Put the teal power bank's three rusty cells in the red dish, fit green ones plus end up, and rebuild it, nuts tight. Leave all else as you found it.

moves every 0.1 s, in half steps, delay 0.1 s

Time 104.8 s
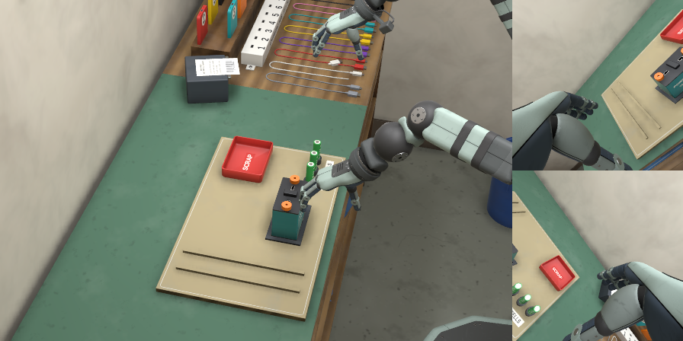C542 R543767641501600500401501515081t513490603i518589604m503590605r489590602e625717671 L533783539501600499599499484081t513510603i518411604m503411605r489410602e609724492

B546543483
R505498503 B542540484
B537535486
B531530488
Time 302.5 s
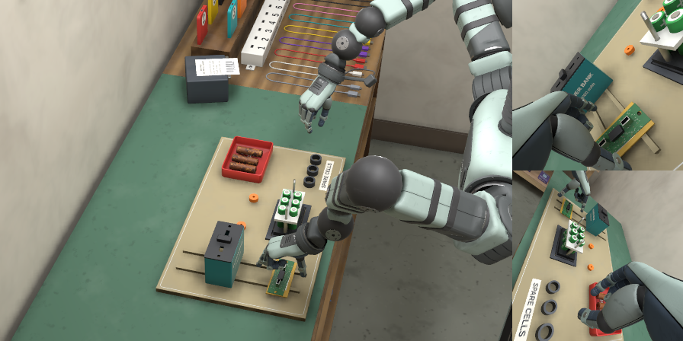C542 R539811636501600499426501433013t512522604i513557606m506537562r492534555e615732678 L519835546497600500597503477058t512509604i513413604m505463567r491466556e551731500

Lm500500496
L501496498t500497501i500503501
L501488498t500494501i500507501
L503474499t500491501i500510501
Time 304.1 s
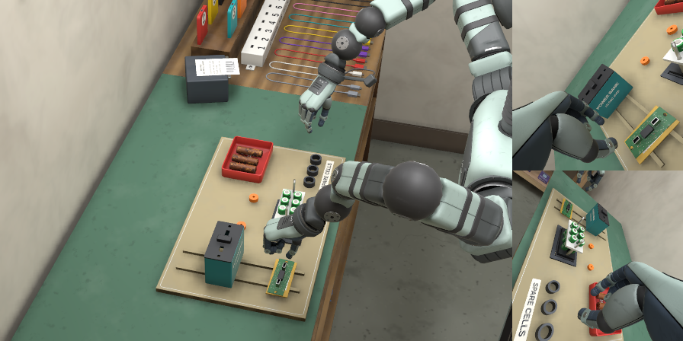C542 R539811636501600499426501433013t512522604i513557606m506537562r492534555e615732678 L517820540500600499596499472010t513476604i513445605m505463561r491466554e561725487

L501560498t500496499i500505499m500500499r500499499
L502546501t500501500i499500500m500499500r499500500
L503530499t500498500i500503500m500500499
L503516499t500502501i500497501m500500501r500500501
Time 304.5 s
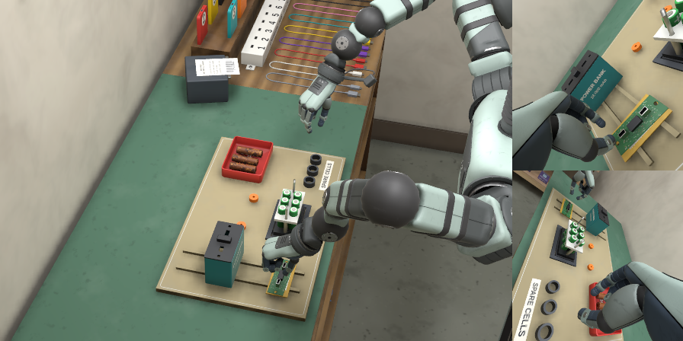C542 R539811636502600499426501433013t512522604i513557606m506537562r492534555e615732678 L517831540501600499596499472008t513475604i513447605m505463561r491466555e555731489

hold
Lm500500501
hold
hold
L503506499e492512497
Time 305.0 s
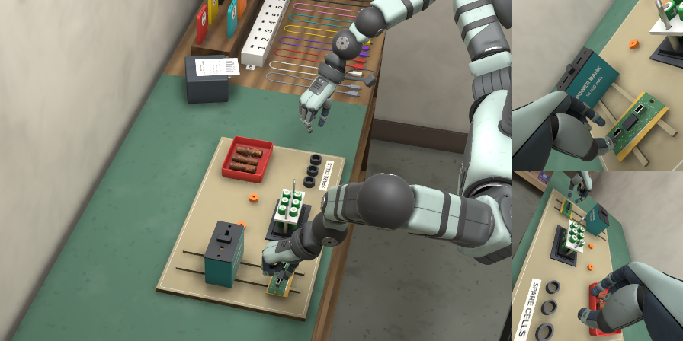C542 R539811636501600499425501433013t512522604i513557606m506537562r492534555e615732678 L517833540500600499596499472010t513476604i513445605m505463562r491466555e555732490

L503516499
L501522498
L501522498
L502518501
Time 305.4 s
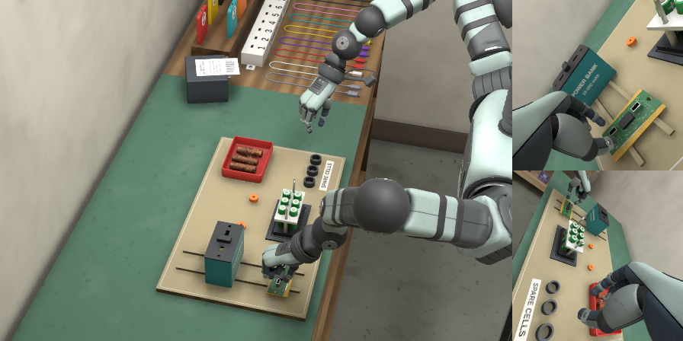C542 R539811636501600499426501433013t512522604i513557606m506537562r492534555e615732678 L517836540500600499596499472010t513476604i513445605m505463562r491466555e552735490

L502516501
L503510499
hold
Li499499500
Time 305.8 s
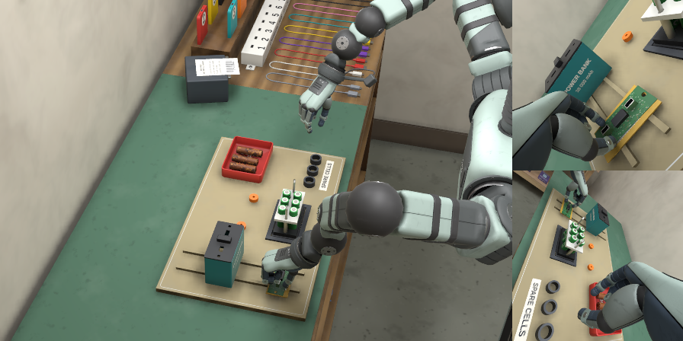C542 R539811636501600499426501433013t512522604i513557606m506537562r492534555e615732678 L517839541500600499596499472010t513476604i513445605m505463562r491466555e551737490

hold
Lt500498500i500502500
Lt500495500i501505500
hold
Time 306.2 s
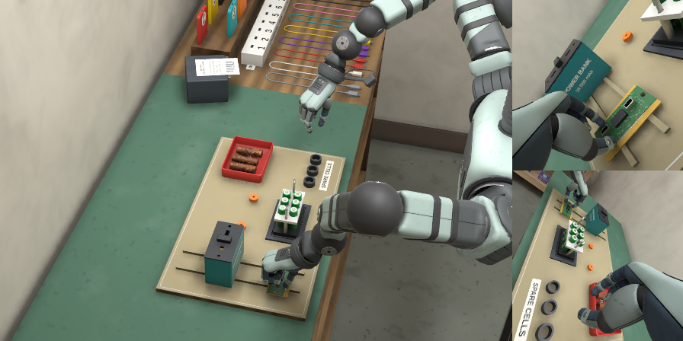C542 R539811636501600499426501433013t512522604i513557606m506537562r492534555e615732678 L517839541500600499596499472007t513475604i513446606m505463562r491466555e551737490

Lt499496500i500505500
Lt500496500i500505500
Lt500501500i500505500
Li501506500
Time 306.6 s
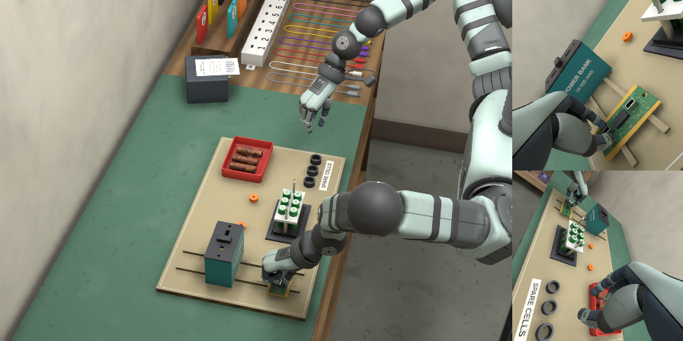C542 R539811636501600499426501433013t512522604i513557606m506537562r492534555e615732678 L517839541500600499596499472001t513471605i513452606m505463562r491466555e551737490

Li501506500
L501500498t500495499i501504498
Lt500490498i501507497m500500498r500500498
Lt501487496i501507496m500500497
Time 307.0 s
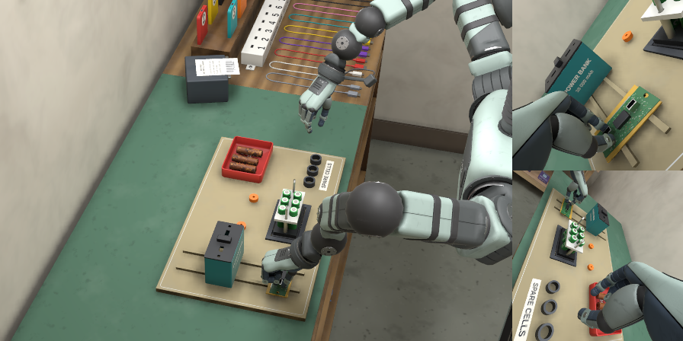C542 R539811636501600499426501433013t512522604i513557606m506537562r492534555e615732678 L517839541500600499596499472000t513472605i514457605m505463562r491466555e551737490

Lr500500497
Li501508496m500500497
Lt501490497r500500498
L503498499t501491498m500500497r500500498
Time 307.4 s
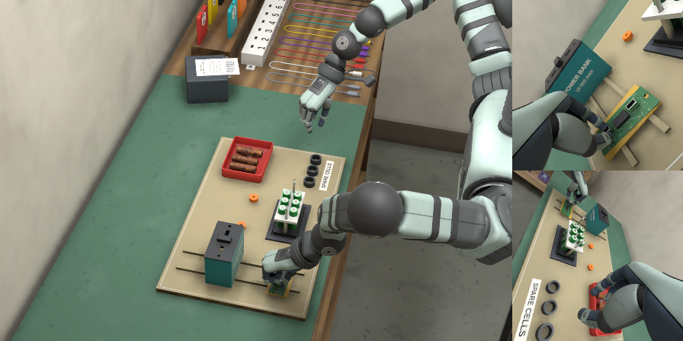C542 R539811636501600499426501433013t512522604i513557606m506537562r492534555e615732678 L517839541500600499596499472000t512470604i514455605m505463558r491466552e551737490

L503492499
L503486499m500500497r500500498
L504486498500496500500
L505492496500492500500i502510496m500500498r500499498
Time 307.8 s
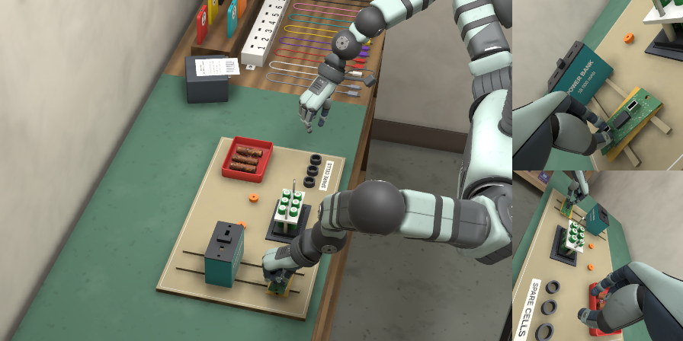C542 R539811636501600499426501433013t512522604i513557606m506537562r492534555e615732678 L517837540500600499596499473000t512470604i514455605m505463555r492466550e552735490

L504496498500492500500
Lm500499498r500499498
hold
hold
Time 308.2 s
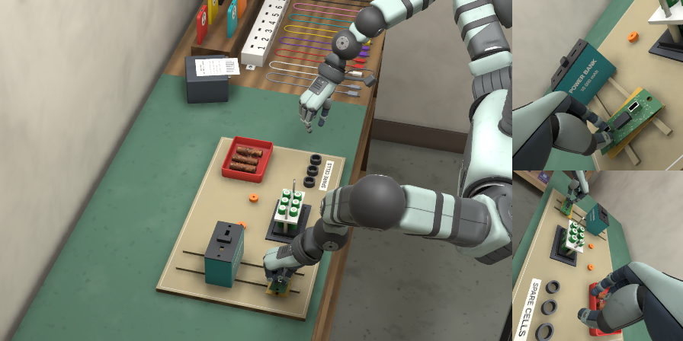C542 R539811636501600499426501433013t512522604i513557606m506537562r492534555e615732678 L518837540500600499597499477000t512470605i514455605m505462553r491465548e552734492

L501502498505496503500
L501506498508492505500
L502508497510490504500
L501508498506492502500
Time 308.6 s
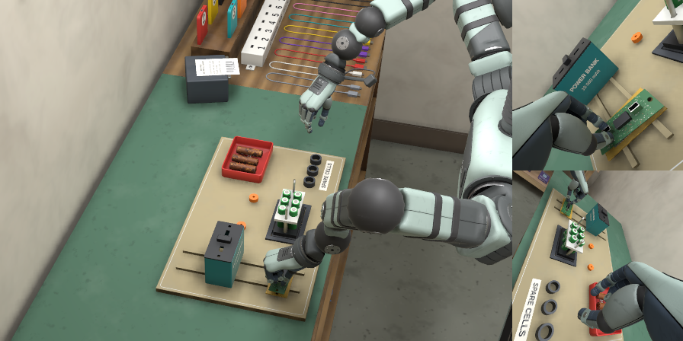C542 R539811636501600499426501433013t512522604i513557606m506537562r492534555e615732678 L517838540498600504598503481000t512470605i514455605m505462553r491465547e551736491

hold
hold
hold
L501500498501498498500
L499500497500496496500t502491497i501509497r500499499
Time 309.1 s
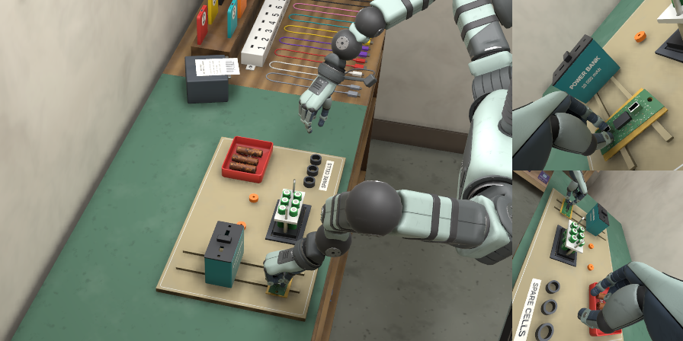C542 R539811636501600499426501433013t512522604i513557606m506537562r492534555e615732678 L517839540498600505598503483000t512470605i514455605m505462553r491465547e551737491

L499500497499496494500
L500500500499498494500
hold
hold
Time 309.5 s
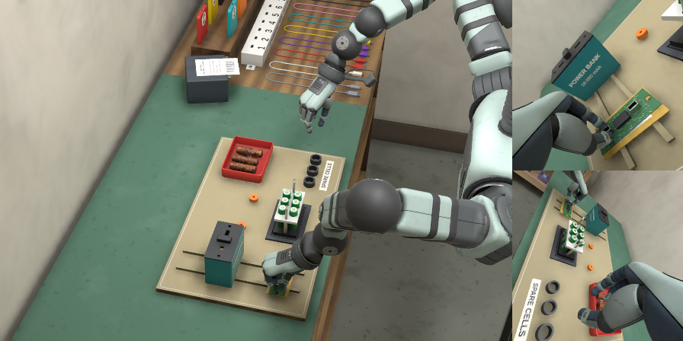C542 R539811636501600499426501433013t512522604i513557606m506537562r492534555e615732678 L517839540502600504599499485000t512470604i514455606m505462553r491464547e551736492

hold
L504498498501504503500
L504498498502506504500
L504500498502506504500
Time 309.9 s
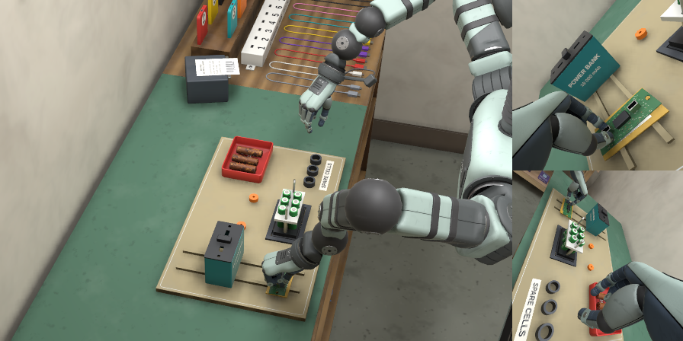C542 R539811636501600499426501433013t512522604i513557606m506537562r492534555e615732678 L517839540501600505599500483000t513470604i514455606m505462553r491464546e551737490

L501500498501504503500
hold
hold
hold
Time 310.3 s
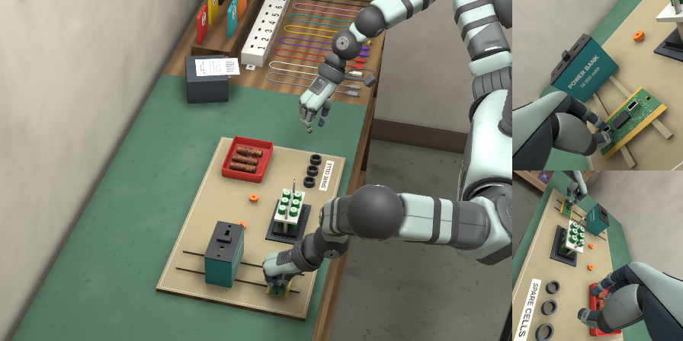C542 R539811636501600499426501433013t512522604i513557606m506537562r492534555e615732678 L517839540500600505598501481000t513470604i514455606m505462553r491464546e551737489

Lt501495498i501505498
Lt500501500i500501500
Li500499500
hold
Lt500501500i500499500
Li500499500
Lt500505500i499494500
L503500499t501507500i499491499m500499503r500501504
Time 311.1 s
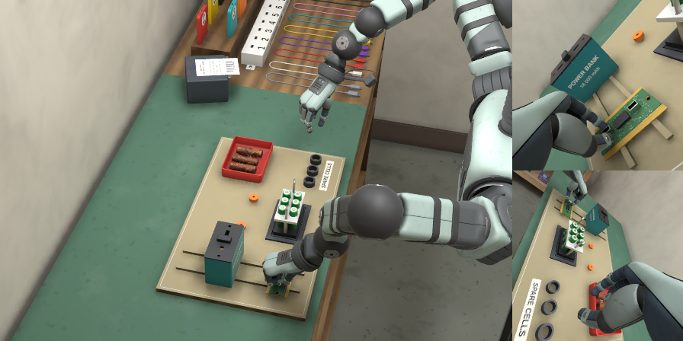C542 R539811636501600499426501433013t512522604i513557606m506537562r492534555e615732678 L517839540500600505598501481003t512472604i513452606m505462553r491464546e551737489

Lt501507500i499493499m500501506
Li500497500m500503505r500501504
Lt500503500m500501505r500501505
Lt500499500i500501500m500499503
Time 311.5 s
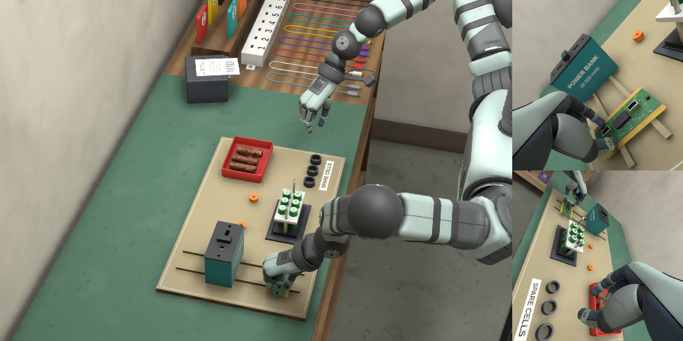C542 R539811636501600499426501433013t512522604i513557606m506537562r492534555e615732678 L517839540500600505598501481012t513479604i513445605m506464559r492465552e551737489

Lt500497500m500499503r500501504
Lt500496500
hold
Lt500499500m500500501
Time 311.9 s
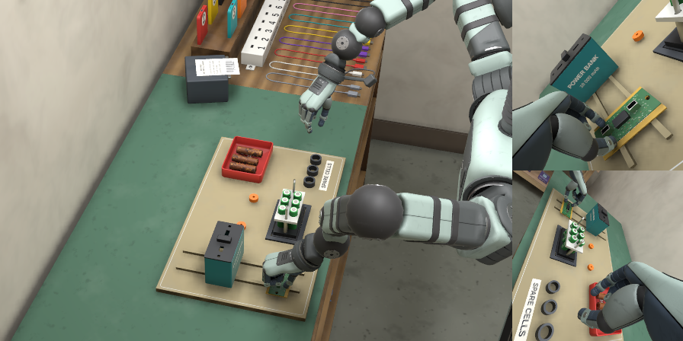C542 R539811636501600499426501433013t512522604i513557606m506537562r492534555e615732678 L517839540500600505598501481009t513476604i513446605m506463561r492466555e551737489

L501494498t500496499i501505499r500500499
L503486499t500491498i501509498m500500497r500500497
L503476499t500499500i499500500m500500501r500500501
L503464499t499503501i499496501r500500501
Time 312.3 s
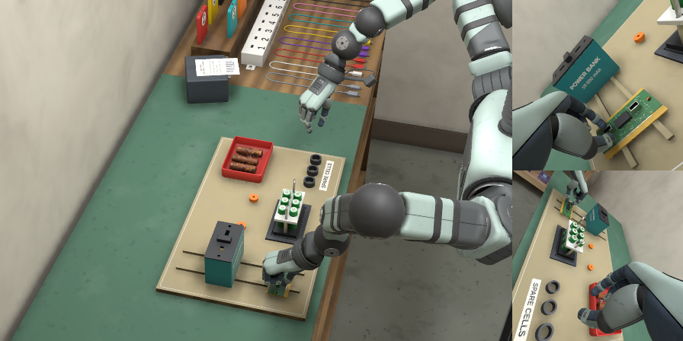C542 R539811636502600499426501433013t512522604i513557606m506537562r492534555e615732678 L517837540500600505598501481000t513470603i514452604m506463560r492466554e552735489

L503462499m500500502
L503472499
L501484498t500501500
L500492500
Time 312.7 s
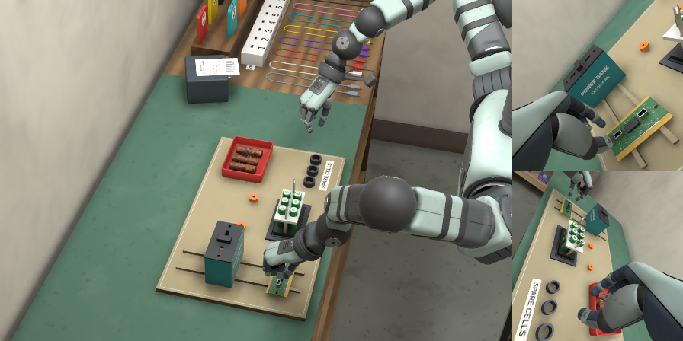C542 R539811636501600499425501433013t512522604i513557606m506537562r492534555e615732678 L517831540500600505598501481007t512475605i513447605m506463563r492466555e556731488

hold
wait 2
Lt500501500i500498500
Lt500508502i500491502m499501508
Lt500520502i502479502m498491527
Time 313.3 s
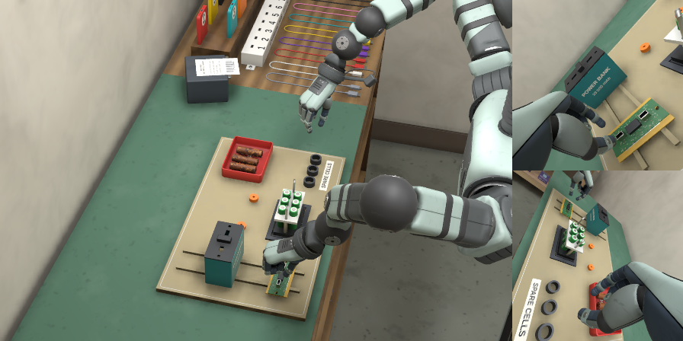C542 R539811636501600499426501433013t512522604i513557606m506537562r492534555e615732678 L517831540500600505598501481010t512477605i513444606m505464564r492466555e556731488

Lt500527500i505471500m497464540
Lt501527498i504479499m498451533
Li505484497m501462515
Lt500510498m503481502
